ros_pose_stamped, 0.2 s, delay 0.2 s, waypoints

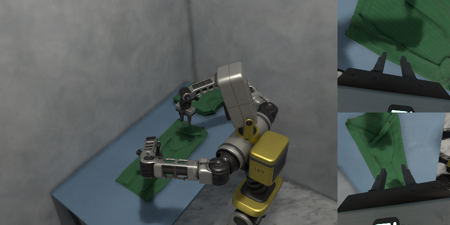R 504 -125 241, 10 0 -99, -99 0 -10, 41. L 506 165 101, 2 -2 -100, 37 -93 2, 39. Base. Camera -415 914 1404, 56 -56 -61, -76 -63 -13
right_pose: {position: {x: 0.5037, y: -0.1254, z: 0.2412}, orientation: {x: -0.706, y: 0.707, z: -0.036, w: 0.037}}
right_gripper: {position: 0.0414}
left_pose: {position: {x: 0.5058, y: 0.1652, z: 0.1011}, orientation: {x: 0.982, y: 0.189, z: 0.011, w: 0.010}}
left_gripper: {position: 0.0386}
base: {forward: 0.0000, left: 0.0000, turn_left: 0.000}

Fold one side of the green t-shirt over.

right_pose: {position: {x: 0.5034, y: -0.1250, z: 0.2404}, orientation: {x: -0.706, y: 0.706, z: -0.040, w: 0.038}}
left_pose: {position: {x: 0.5077, y: 0.1473, z: 0.0711}, orientation: {x: 0.999, y: 0.051, z: 0.003, w: 0.004}}
left_gripper: {position: 0.0356}
base: {forward: 0.0004, left: 0.0000, turn_left: 0.000}
